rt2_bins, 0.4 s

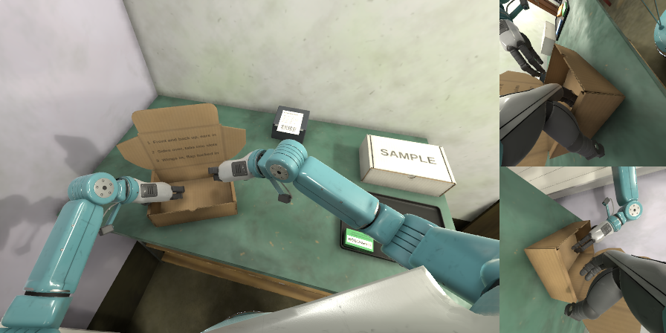R 494 -71 101, 63 -5 -78, 10 99 2, 61, tips 15 9 124, 21 85 125, 4 85 125. L 511 144 24, 44 10 -89, 0 99 11, 81, tips 15 1 124, 20 -97 125, 4 -94 126. Base. Head -15 52. Camera 110 -19 615, 60 -16 -79, -26 -97 0

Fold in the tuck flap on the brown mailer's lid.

0 124 105 156 166 164 117 89 128 128 128 128 128 128 128 128 128 128 128 128 128 128 128 44 128 128 128 128 128 128 128 128 128 128 128 128 128 128
